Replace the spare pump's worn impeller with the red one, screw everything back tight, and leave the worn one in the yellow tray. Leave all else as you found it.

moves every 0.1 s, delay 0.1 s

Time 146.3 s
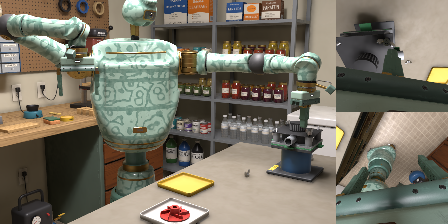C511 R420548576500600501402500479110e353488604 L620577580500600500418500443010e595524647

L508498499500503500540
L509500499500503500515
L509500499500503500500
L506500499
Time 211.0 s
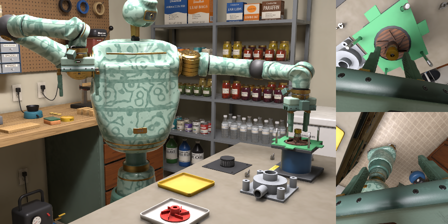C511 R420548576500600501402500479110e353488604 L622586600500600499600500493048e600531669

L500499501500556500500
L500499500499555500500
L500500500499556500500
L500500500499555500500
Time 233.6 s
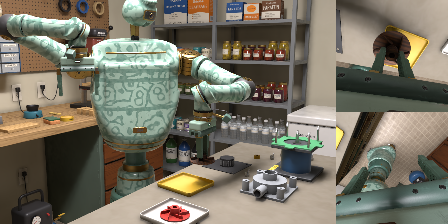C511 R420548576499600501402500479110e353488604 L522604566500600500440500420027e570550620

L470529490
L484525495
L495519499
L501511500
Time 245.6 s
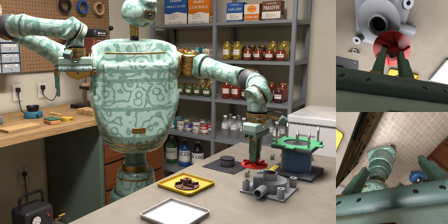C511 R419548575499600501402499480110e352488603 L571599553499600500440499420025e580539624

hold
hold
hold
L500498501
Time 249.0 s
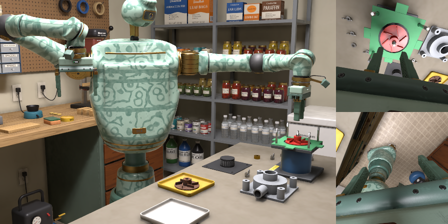C511 R419548575500600501402500480110e352488603 L623572605500600500440500420038e600524675

L504502554
L504515555
L504523553
L504530549500499500500e488502542
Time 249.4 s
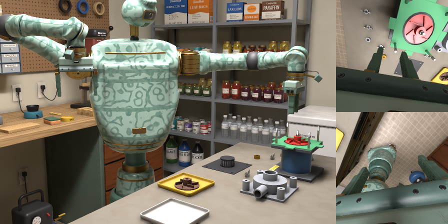C511 R419548575500600501402500480110e352488603 L625575627500600500440500420038e597523696

L503535544
L503541538
L502546533
L502550527e494508513
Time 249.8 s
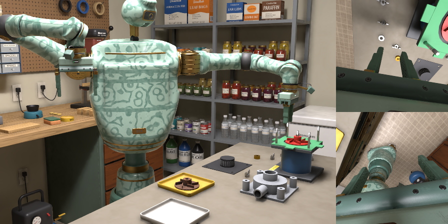C511 R419548575500600501402500480110e352488603 L626592645500600500440500420038e592524709

L501552520
L501551513
L501547507
L501535503
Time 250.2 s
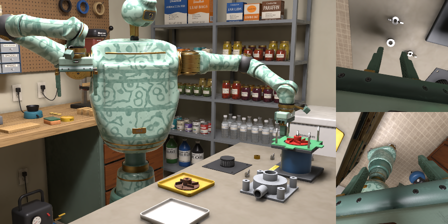C511 R419548575500600501402500480110e352488603 L627614653500600500440500420038e593528707

L500521501
L500510500
hold
hold
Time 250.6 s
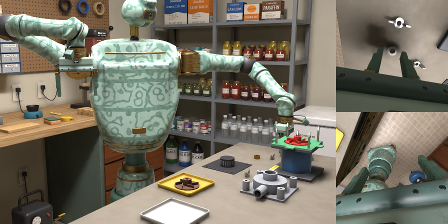C511 R419548575500600501402500480110e352488603 L627623653500600500440500420038e594528704

hold
L499506500
L499511499
L499510499
L500505500
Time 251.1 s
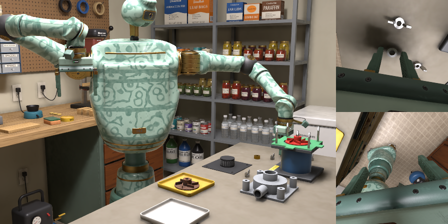C511 R419548575500600501402500480110e352488603 L626626653500600500440500420038e595529702

hold
hold
L500500500500500500478
L500500500
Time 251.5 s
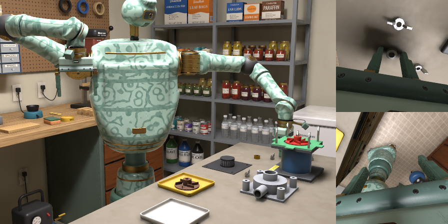C511 R419548575500600501402500480110e352488603 L626627653500600500440500420038e595529702

hold
hold
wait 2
L499491500
L499481500
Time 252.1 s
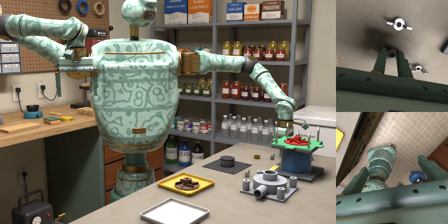C511 R419548575499600501402500480110e352488603 L626625653500600500440500420023e595528703

L499467498
L499455495
L499447489
L498445483
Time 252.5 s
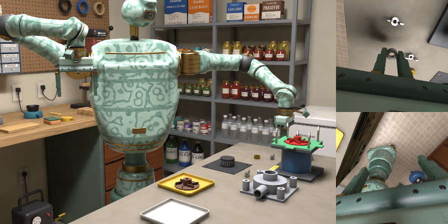C511 R419548575499600501402500480110e352488603 L626607650501600499440500420023e592525708

L498446475
L497449469e507499485
L496453463
L497457458
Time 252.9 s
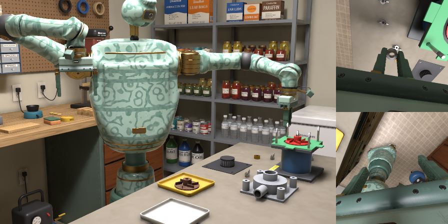C511 R419548575499600501402500480110e352488603 L625585638500600500440500420023e595523703

L496463452
L495470448
L495478444
L495487443
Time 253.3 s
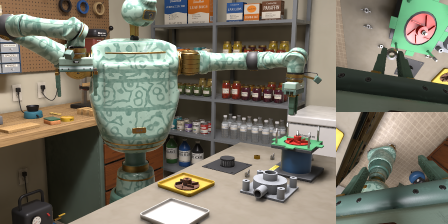C511 R419548575499600501402500480110e352488603 L623572616500600500440500420023e599523684

L496504451
L497519463
L498522480
L499518494499500500500
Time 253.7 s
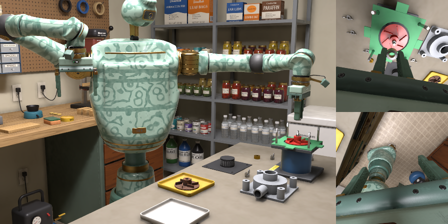C511 R419548575499600501402500480110e352488603 L622577600500600501440501420023e600526668

L500510501
hold
L500500500
L500500500
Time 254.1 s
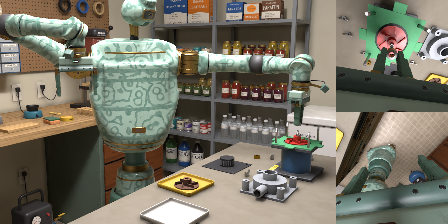C511 R419548575500600501402500480110e352488603 L622580600500600500440500420023e600526668

hold
L501501501
L501503500
L500505500
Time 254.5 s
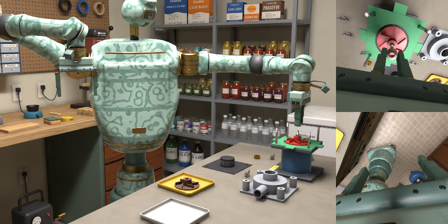C511 R419548575500600501402500480110e352488603 L622580600500600500440500420023e600527668

L500505500
L500505500
L500505500
L500504501
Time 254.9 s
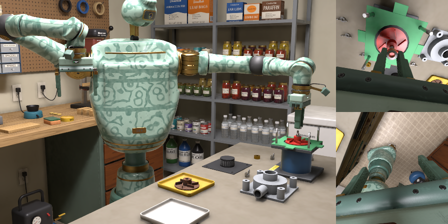C511 R419548575500600501402500480110e352488603 L622583599500600500440500420023e599527668

L500504501
L500505500
L500505500
L500505500
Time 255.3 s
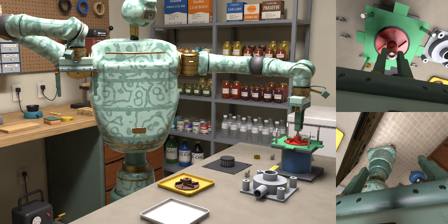C511 R419548575500600501402500480110e352488603 L622585599500600500440500420023e599528668

L500505501
L500505501
L500504501
L499505500
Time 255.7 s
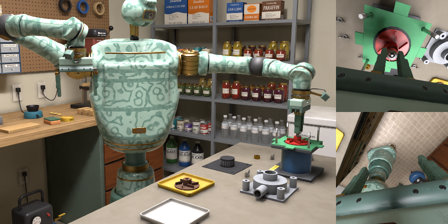C511 R419548575500600501402500480110e352488603 L623587600500600500440500420023e599528668

L499505500
L500505500
L500504500
L500504500
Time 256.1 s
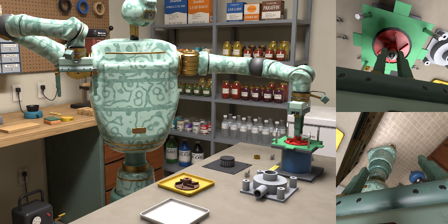C511 R419548575500600501402500480110e352488603 L622590599500600500440500420023e599529668

L500504501
L500504501
L500500500
hold
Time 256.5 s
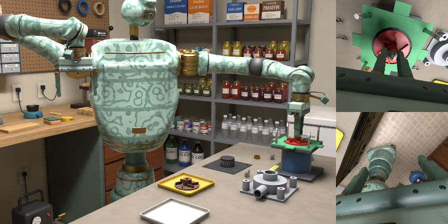C511 R419548575500600501402500480110e352488603 L622590599500600500440500420023e599529668

hold
hold
hold
hold
L500500501500500500513
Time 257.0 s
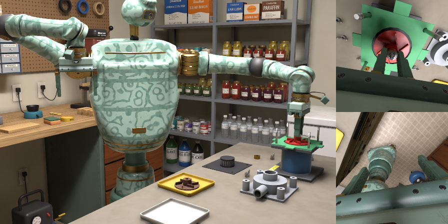C511 R419548575500600501402500480110e352488603 L622590599500600500440500420023e599529668

hold
hold
hold
L500497500
L500490500
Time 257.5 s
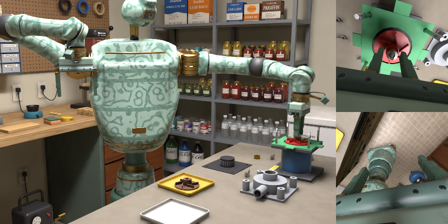C511 R419548575500600501402500480110e352488603 L622590600500600500440500420036e599529668

L499480501
L498470503
L495466508500500500504
L487473523
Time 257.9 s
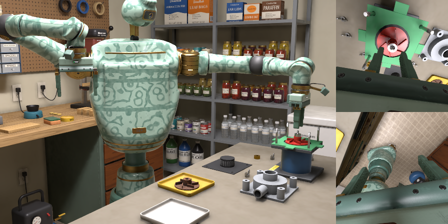C511 R419548575500600501402500480110e352488603 L621578601500600500440500420040e600526670

L478486538
L474501547
L472514550
L472524548
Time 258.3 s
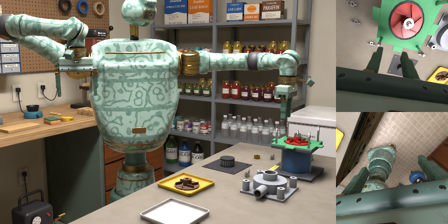C511 R419548575500600501402500480110e352488603 L611578619501600499440500420040e598522691

L473531546e487494545
L476537542e487497537
L478541538e488498529
L481546533e491499520
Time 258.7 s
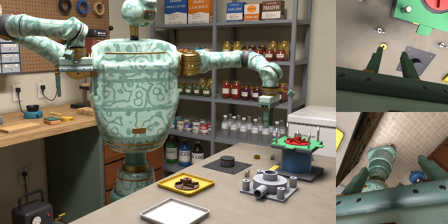C511 R419548575500600501402500480110e352488603 L601593637500600500440500420040e593520707

L485550527e495502511
L490551518
L494548511500500500500
L497535505
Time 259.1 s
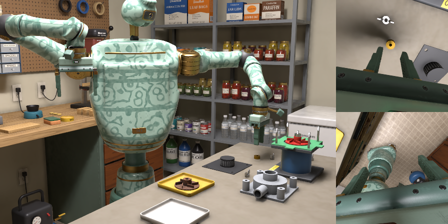C511 R419548575500600501402500480110e352488603 L596615646499600500440500420040e593522707

L499522502500500499500
L500510501
hold
hold
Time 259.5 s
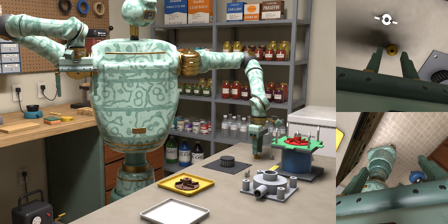C511 R419548575500600501402500480110e352488603 L596621646500600500440500420040e594523704

L500500500500501500500
L500501500500506500500
L500503499500512500500
L500508499500512500500
L500513500500508500500
